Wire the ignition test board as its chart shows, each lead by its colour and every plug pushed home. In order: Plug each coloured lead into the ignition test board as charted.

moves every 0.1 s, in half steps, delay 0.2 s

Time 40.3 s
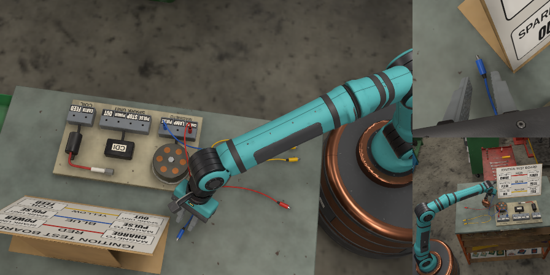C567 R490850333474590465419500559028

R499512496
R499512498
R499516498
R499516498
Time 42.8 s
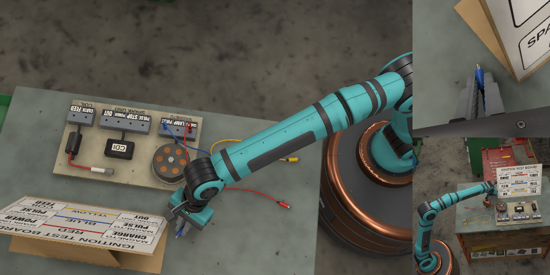C567 R489853331476591466418500558010

R525388559533432486500
R527394571536430489500
R526400580538428493500
R524408587539428497500
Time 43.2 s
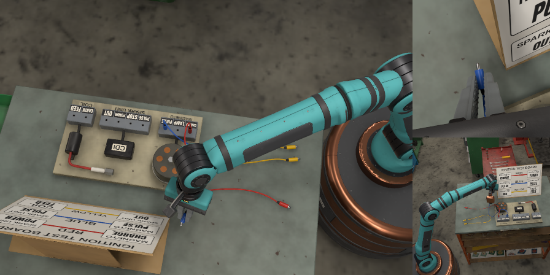C567 R491836337491596474405499532010

R520414593540428499500
R515420597539428503500
R510426600539428507500
R504434602538428512500
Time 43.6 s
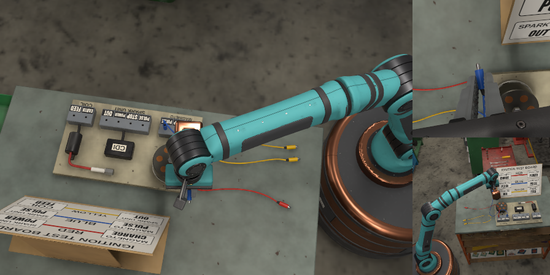C567 R495820351500600495400499490010

R498440603537428514500
R489448601536428519500
R481454602535428521500
R471464599532426525500
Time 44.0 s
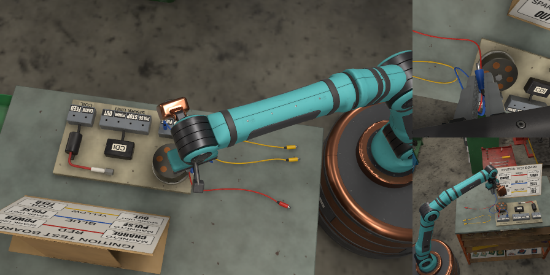C567 R495812364495599511409499458010

R465470597529426528500
R456478592526426531500
R452484587523428534500
R444494581520428538500
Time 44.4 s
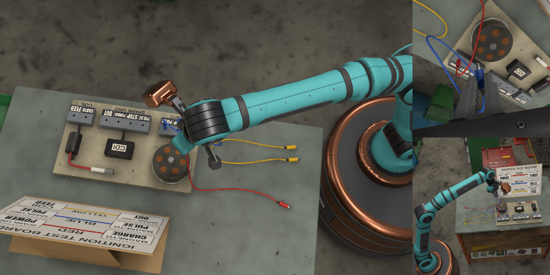C567 R490806381475594522435500424010

R440502576516428539500
R436512570512426540500
R433518562508426540500
R433528556504426541500
